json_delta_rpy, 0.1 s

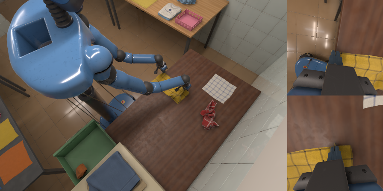R 636 -279 31, 23 7 -97, 28 -96 0, 2. L 571 -25 29, 26 -4 -96, 26 -96 11, 2. Base. Camera 99 -695 1232, 13 41 -90, 88 -47 -8

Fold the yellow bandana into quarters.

{"right": {"grip": 0.03}, "left": {"grip": 0.06}}
